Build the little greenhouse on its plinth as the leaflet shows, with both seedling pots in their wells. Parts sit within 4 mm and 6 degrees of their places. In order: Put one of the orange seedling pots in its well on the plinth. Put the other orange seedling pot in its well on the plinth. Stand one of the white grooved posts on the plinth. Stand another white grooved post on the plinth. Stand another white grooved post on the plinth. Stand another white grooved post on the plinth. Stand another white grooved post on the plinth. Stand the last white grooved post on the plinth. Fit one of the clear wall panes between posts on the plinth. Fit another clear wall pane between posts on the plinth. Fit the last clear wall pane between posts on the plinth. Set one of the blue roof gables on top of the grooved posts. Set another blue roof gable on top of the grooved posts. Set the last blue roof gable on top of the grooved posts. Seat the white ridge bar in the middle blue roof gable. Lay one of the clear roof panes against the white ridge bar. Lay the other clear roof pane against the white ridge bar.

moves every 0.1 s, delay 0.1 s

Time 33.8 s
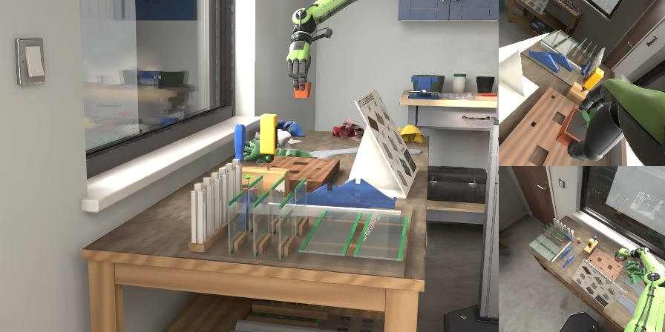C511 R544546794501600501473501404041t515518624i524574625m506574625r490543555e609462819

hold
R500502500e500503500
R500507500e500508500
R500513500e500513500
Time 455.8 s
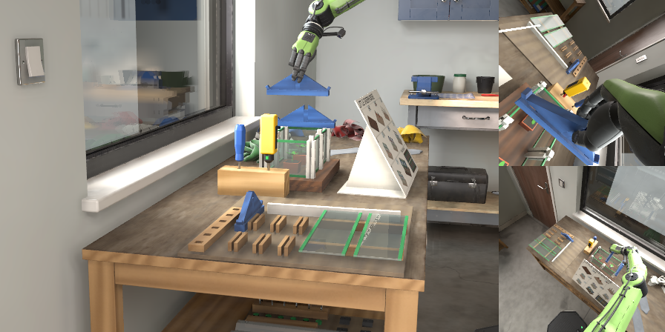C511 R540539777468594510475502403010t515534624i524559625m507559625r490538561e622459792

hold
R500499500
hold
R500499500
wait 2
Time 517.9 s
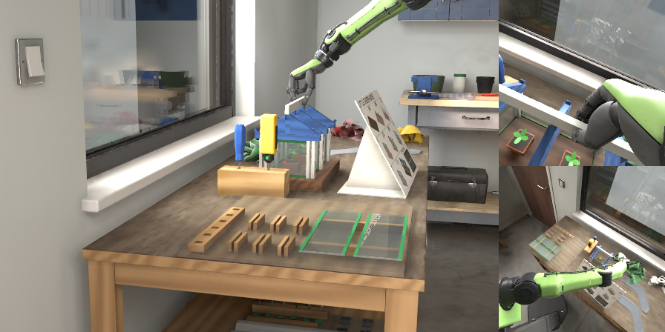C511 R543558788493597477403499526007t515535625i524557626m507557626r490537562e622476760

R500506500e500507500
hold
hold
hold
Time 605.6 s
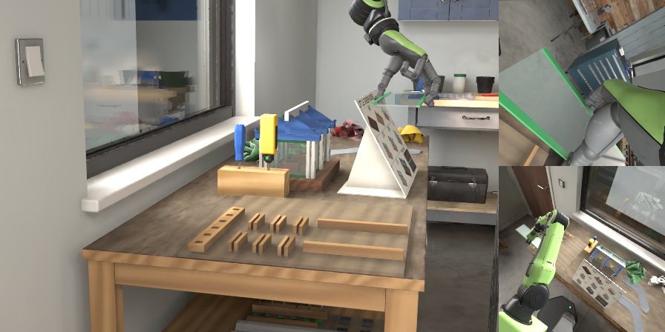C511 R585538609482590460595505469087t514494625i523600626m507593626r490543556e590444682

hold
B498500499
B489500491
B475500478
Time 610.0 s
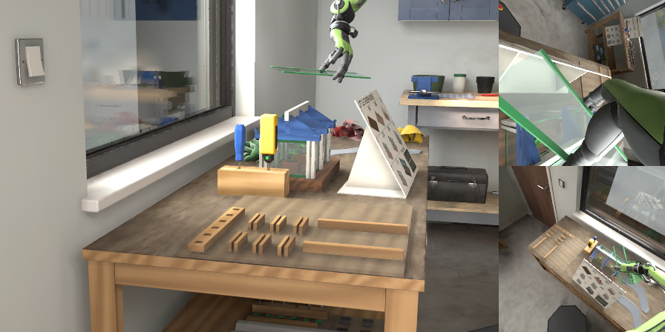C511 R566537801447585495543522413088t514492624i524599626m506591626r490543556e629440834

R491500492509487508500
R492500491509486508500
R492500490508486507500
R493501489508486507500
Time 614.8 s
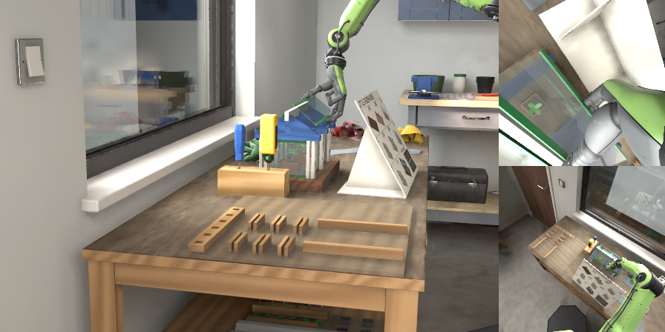C511 R556563782429567478571567478088t515493624i523600626m507592626r490543556e616457806

R500516500e500517500
R500514499e500514500
R500507499
hold
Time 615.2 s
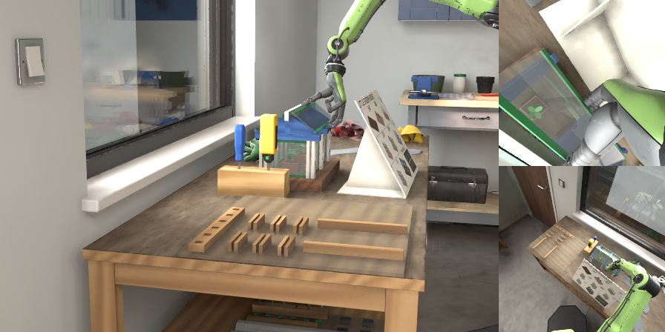C511 R556569782429567478570568478088t514492624i523599626m507591626r490543556e616463806

hold
hold
hold
R500500500500500500500
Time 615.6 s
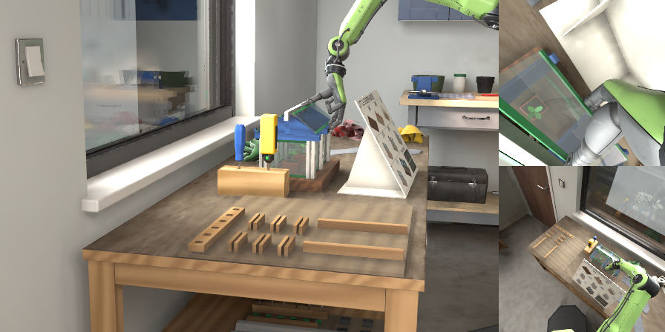C511 R556569782429567478570568478088t514492624i523599626m507591626r490543556e616463806

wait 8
Rt501510502i500498501m500497500
R500501500500500499500t500499500i500501500m500499500
R501501500t500498500i500502500m500501500
Rt500498499m500503500
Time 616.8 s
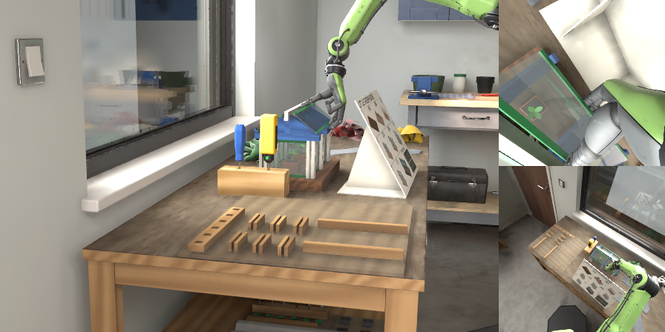C511 R556570782429567478571568479090t514491624i524600626m507592626r490543556e616463806

Rt500497499m500504500
Ri500502499m500510500r500499502
Rt501498499i500504499m500512499r500499505
Rt501498499i500504499r500497506
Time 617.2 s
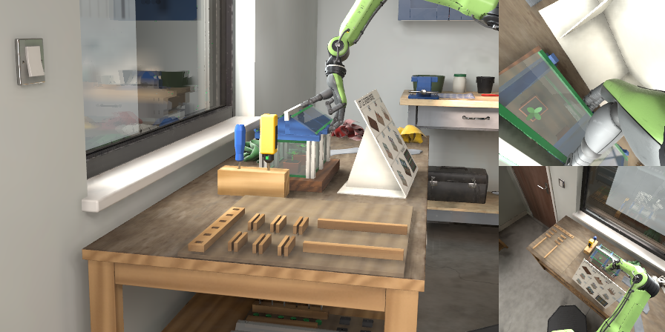C511 R556570782429567478571567478096t514489623i524601626m507599626r490542557e616463806

Rt502498499i500503499r500498506
Rt501499500r500499505
Rt501499500
Ri500503499
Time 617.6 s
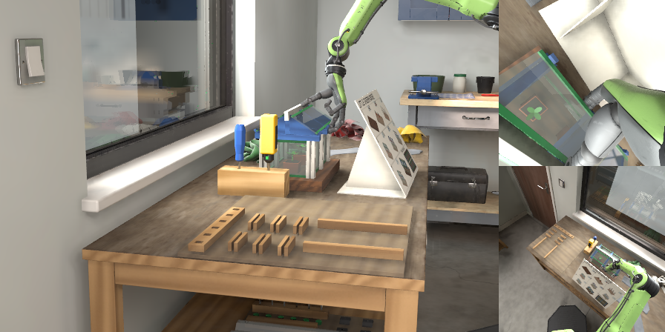C511 R556570782429567478571567478096t515488623i523602626m507606625r490540565e616463806

Rr500500501
hold
Rt501499500
hold
hold
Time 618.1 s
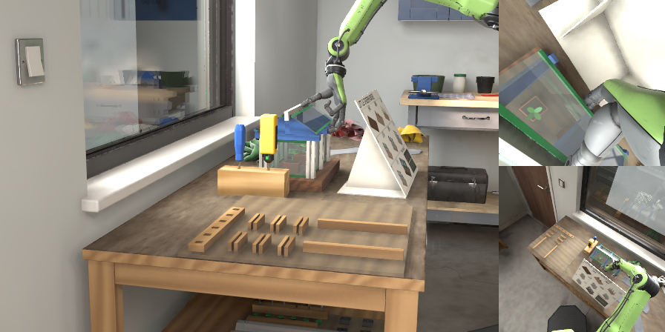C511 R556570782429567478571567478096t515488623i523605625m507606625r490540566e616463806

hold
Rt501500499
R501501500
R502501500
Rt498500500
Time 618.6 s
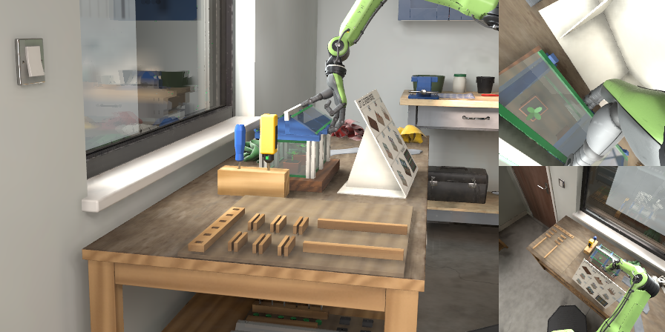C511 R556570782429567478571568478096t516488622i523605625m507606625r490540566e616463806

R502499500499500500500t500500501
R503498501t500500501
R504497501498499500500
R505495501497499499500
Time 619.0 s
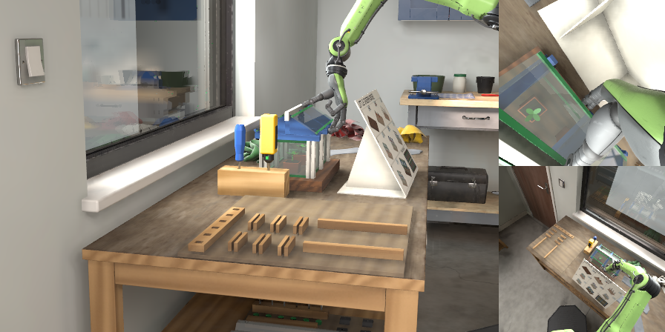C511 R557569782429567477571567478096t515488623i523605625m507606625r490540566e616462808

R506493502495500499500
R508492504494499499500
R507493503495499499500
hold
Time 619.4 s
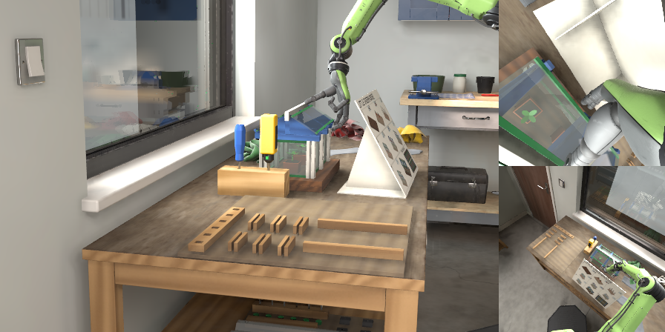C511 R560567783431566471572564474096t515488623i523605625m507606625r490540566e619461814

R501499500
R500500499500500500500
hold
R501498500
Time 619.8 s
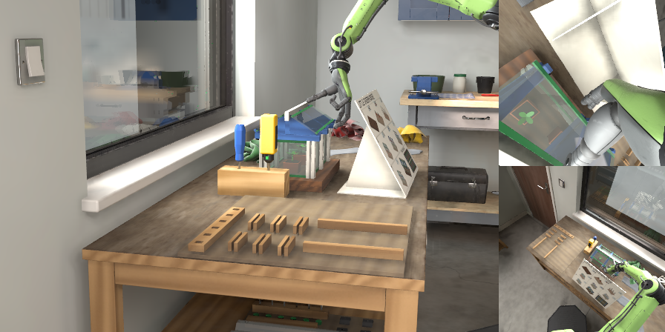C511 R560566783431566470572564473096t515488623i523605625m507606625r490540566e619461815

R501493500e500494500
R500486500e500487500
R500480500e500481501
R501474500e501477502
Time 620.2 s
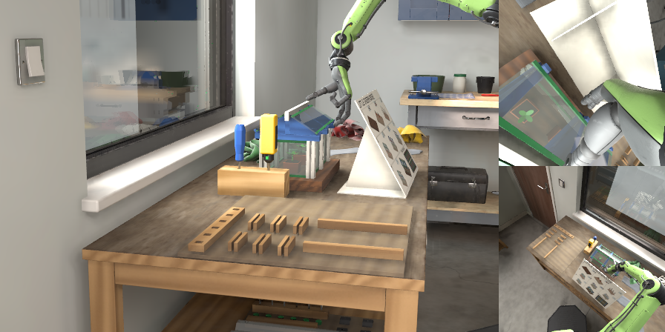C511 R560562783431566470572564473096t515488623i523605625m507606625r490540566e620456815

R501471500e502476503
R501473501e501477502
R501475501e501478501
R501476500e500478500
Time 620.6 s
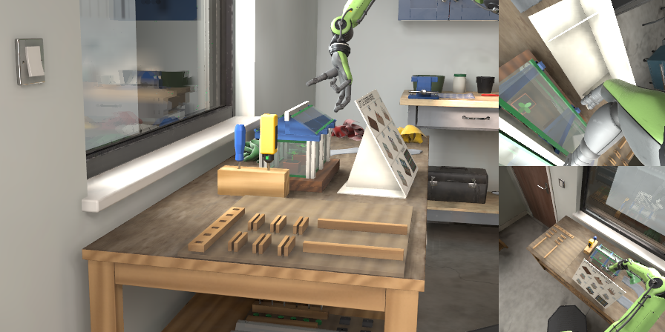C511 R560552783431565469572563472096t515488623i523605625m507606625r490540566e620448816

R501476500e500478500
R501477500e500478500
R501476501e500478500
R501477500e500478500
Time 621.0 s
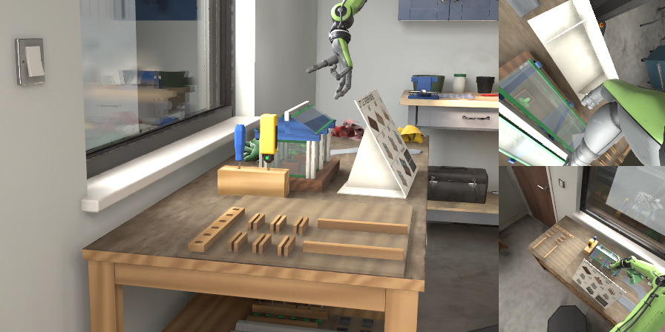C511 R560541783431565470572564472096t515488623i523605625m507606625r490540566e620436815

R501480500e499479499
R501487500e499484498
R501494500e499493499
hold
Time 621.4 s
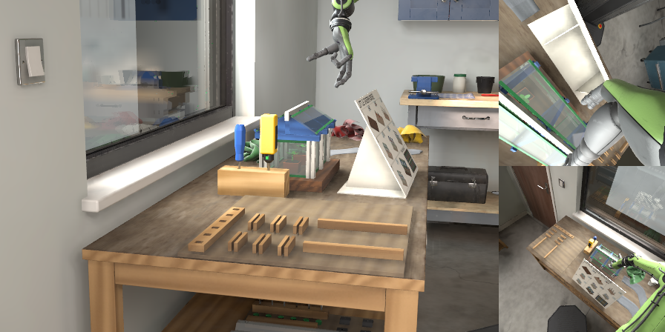C511 R561534783431566470572564473096t515488623i523605625m507606625r490540566e619429815

hold
hold
hold
hold
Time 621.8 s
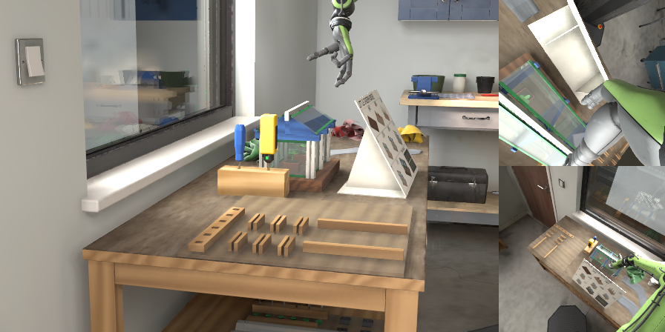C511 R561534783431566470572564473096t515488623i523605625m507606625r490540566e619429815

hold
hold
R500500500
hold
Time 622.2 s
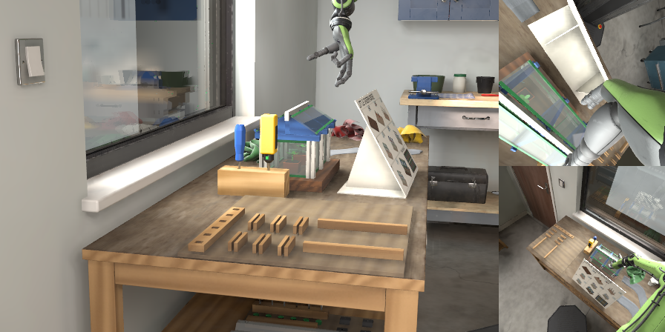C511 R561534783431566470572564473096t515488623i523605625m507606625r490540566e619429815

hold
hold
hold
hold
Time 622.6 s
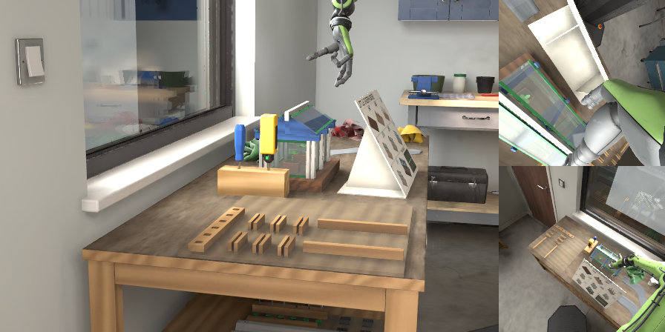C511 R560534783431566470572564473096t515488623i523605625m507606625r490540566e619429815

done
